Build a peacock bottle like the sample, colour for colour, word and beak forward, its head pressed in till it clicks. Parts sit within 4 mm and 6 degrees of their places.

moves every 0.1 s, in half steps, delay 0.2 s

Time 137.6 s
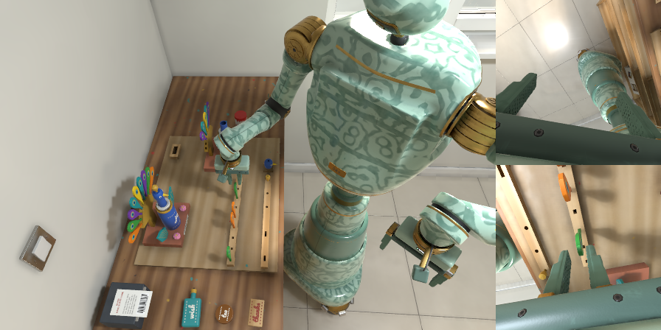C554 R476748415500600501400500506023e516712472 L581689317499600500429500571110e651629302

hold
R500516500
R500536500
R499552502499498502500
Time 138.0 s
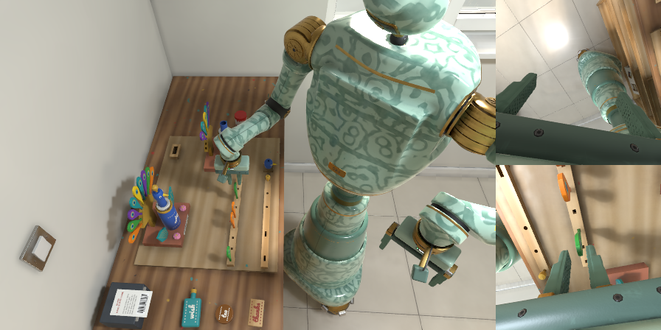C554 R476751415500600501400500506023e516712472 L581689317499600500429500571110e651629302

R499564502
R500560500
R500548500
R500528500
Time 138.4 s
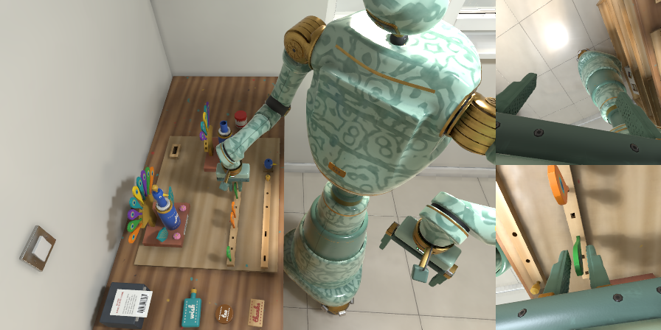C554 R476764415499600501400499505023e516712474 L581689318499600500429500571110e651629302

R500510500
R500502500
hold
hold
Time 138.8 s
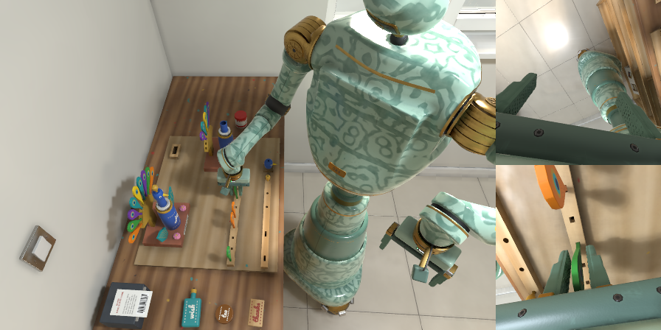C554 R476766415499600500400499505023e516711474 L581689318499600500429500571110e651629302

R502498501500500500484
hold
R500500500
hold
R500496500
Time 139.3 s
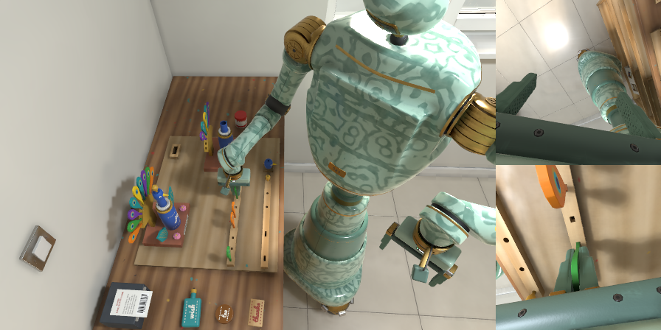C554 R476766415499600500400499505006e516711475 L581689318499600500429500571110e651629302

R500474500500500500497
R499448504
R495430521494500501500
R491422540489500502507e506492541
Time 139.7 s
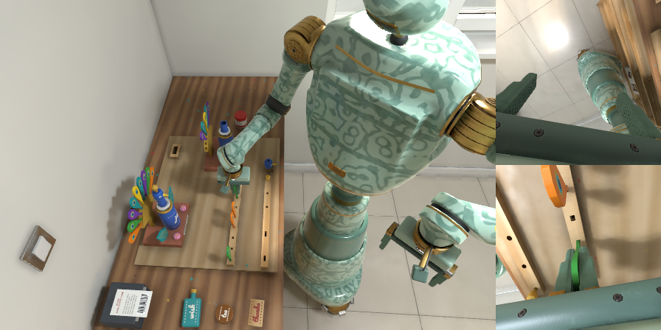C554 R476759416499600500400499505005e516711475 L581689317499600500429500571110e651629302

R488422560484500501500e508484559
R487424571483500500500e507476573
R484424575481500499500e507468578
R484424575480500501500e508464576
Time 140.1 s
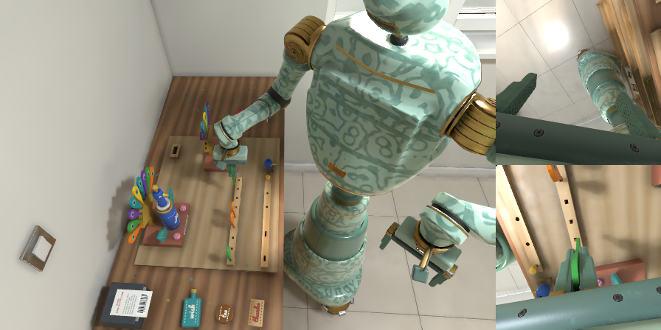C554 R473743427498599489400498505006e518708487 L581689318499600500429500571110e651629302

R486424573480500501500e510462573
R484426575480500501500e515460566
R482430578480500501500e523462558
R483438583480500501500e531468546
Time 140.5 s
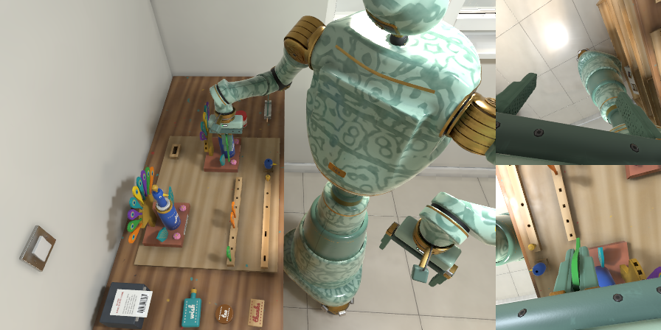C554 R470727443497597474400499505006e520700503 L581689318499600500429500571110e652629302

R480450591480498501500e535476537
R480464596477500501500e535482527
R479478600477500501500e532488517
R478488604480500501500e522490513
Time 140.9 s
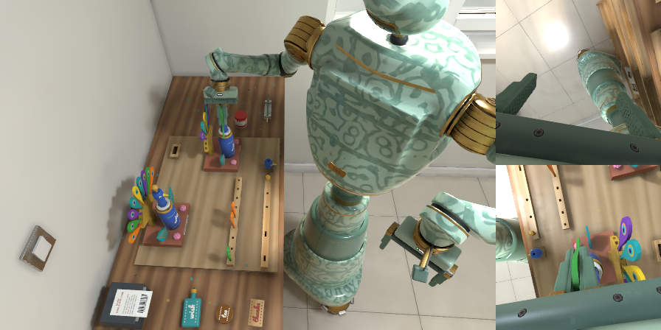C554 R465715465497590457400499505006e527694511 L581689318499600500429500571110e652629302

R478494604482500502500
R478500604482500502500
R479508603480500501500
R478518597479502502500e482492505
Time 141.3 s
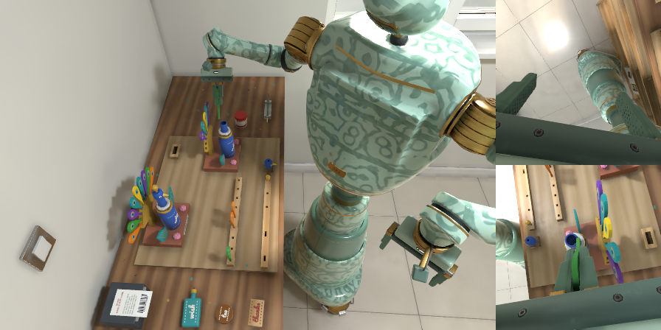C554 R460714485498584445400500504006e530691515 L581689318499600500429500571110e652629302

R480550571479502502500e474514482
R478578538482500502500e465530466
R466576503490500500500e454534458
R453558480497500500500
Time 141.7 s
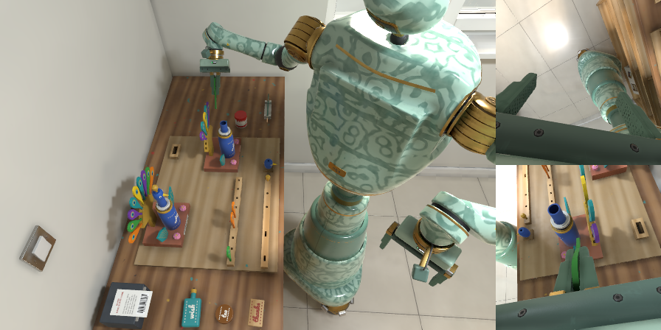C554 R456724500497573432400500504006e524693512 L581689318499600500429500571110e652629302

R465542470
R483532471
R495518482500502500500
hold
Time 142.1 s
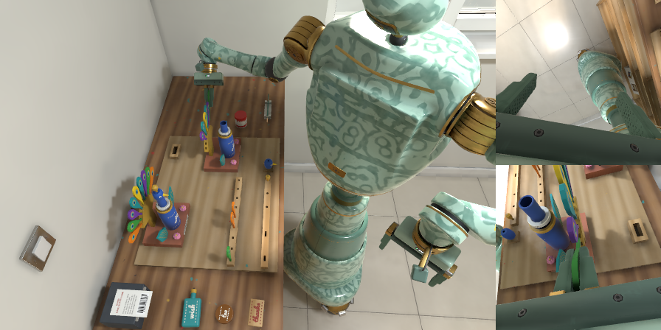C554 R448734495497572431400500504006e517698504 L581689317499600500429500571110e651629302

hold
hold
R502504497
R502506494
R501508491
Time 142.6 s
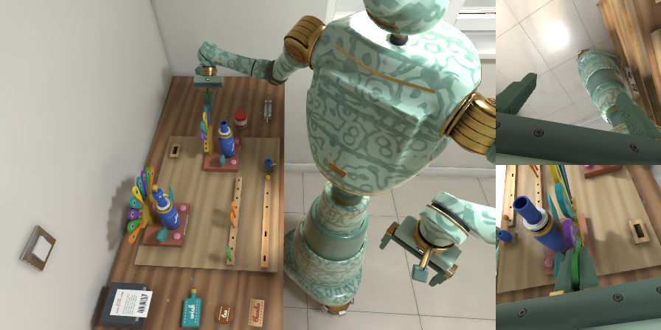C554 R449735494497572431400500505006e517699503 L581689318499600500429500571110e651629302

R501508491
hold
hold
hold
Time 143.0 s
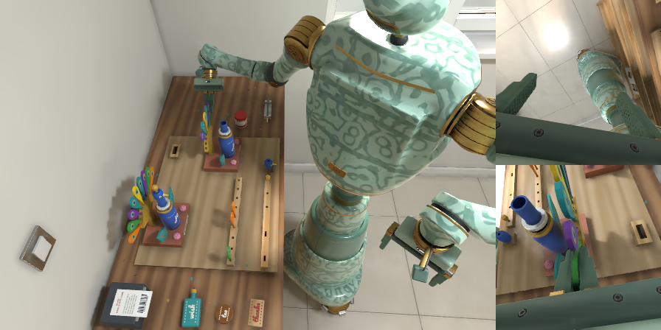C554 R449736492497572431400500504006e517700502 L581689318499600500429500571110e651629302

R499506494
R499512487
R499514484
R499514484
R500510490
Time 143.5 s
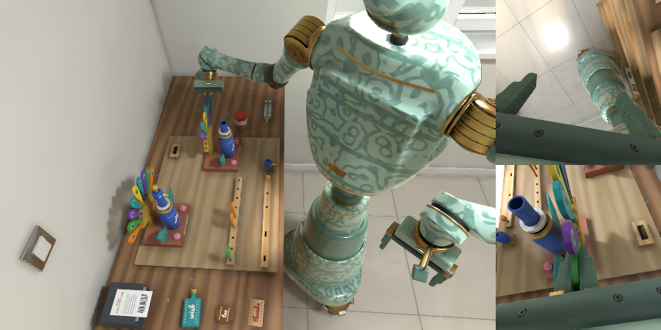C554 R449738491497572431400500505006e517701500 L581689318499600500429500571110e651629302

R501504496500502500514
hold
R500500500500500500500
hold
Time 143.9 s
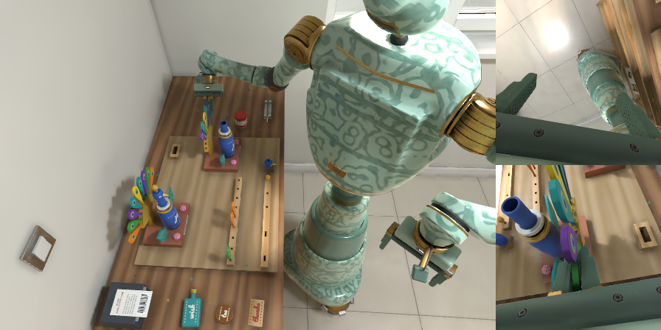C554 R448740489496572431400500505020e517702498 L581689318499600500429500571110e651629302

R499496504
R502482518
R504464537e501478530
R505446552e500466546
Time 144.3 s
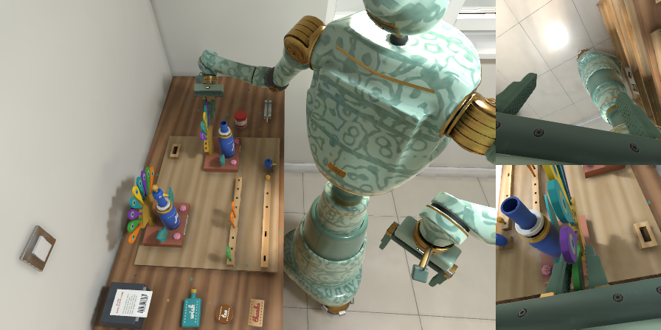C554 R448739490496572431400500505020e517701500 L581689318499600500429500571110e651629302

R505434559e501456557
R505424542506500499500e510454556
R506416512511500498500e517458549
R511422474516500499500
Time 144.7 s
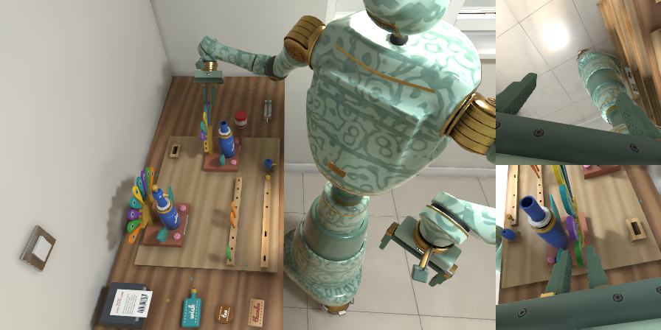C554 R449727501496573432400500505020e518692511 L581689318499600500429500571110e651629302

R514438442520500499500
R519466418520500499500
R523490404518500498500e514514490
R522502398517500497500e504518483
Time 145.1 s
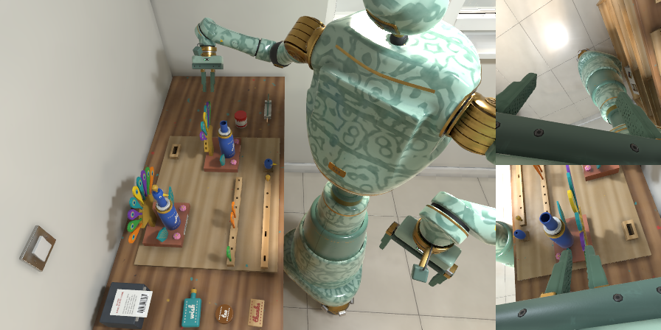C554 R452711490496583444400499505020e523688516 L581689318499600500429500571110e651629302

R522504398517500497500e495512487
R522502398517498500500e484506491
R522502398517498500500e470500494
R522502398518500498500e456494493
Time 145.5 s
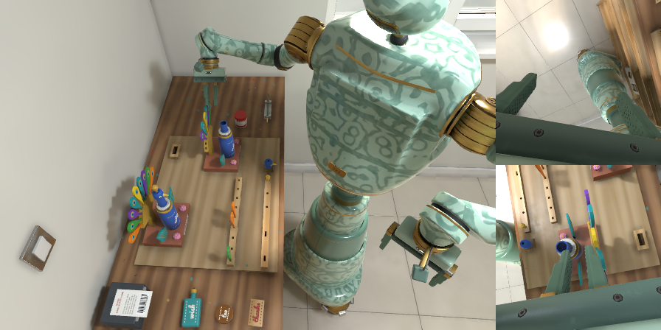C554 R457712471497589455400500505020e522691514 L581689318499600500429500571110e651629302

R521500397518500498500e437486495
R521500397517500500500e421480491
R522502398517500500500e405472482
R522506398517500500500e394466467
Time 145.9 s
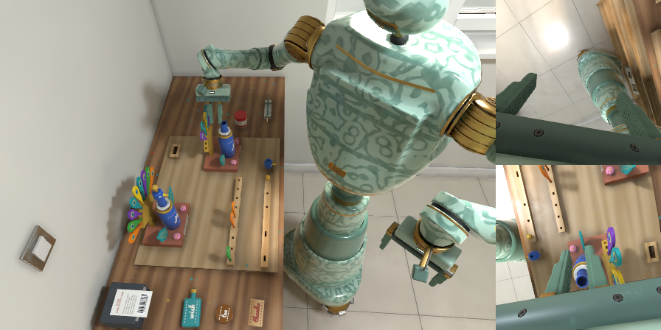C554 R463712446498595470400499505020e509687513 L581689318499600500429500571110e651629302

R521514400518500498500e390468448
R520528404518500498500e405488426
R519540411517500500503e432516406
R518552415517500500500e460540396
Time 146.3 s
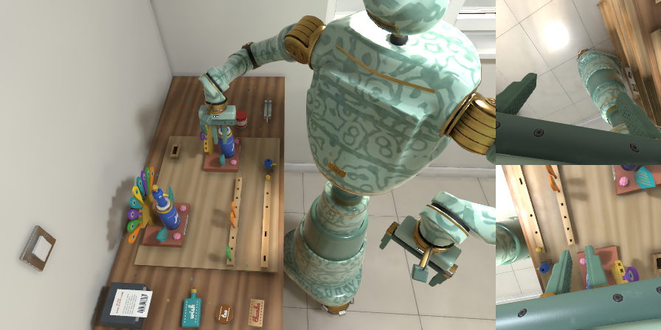C554 R468717425499599484400500505020e486681501 L581689318499600499429500571110e651629302

R517562419517500500500e481550394
R515568423517500500500e500550395
R516570425517500500500e511548398
R516572428517500500500e519542403
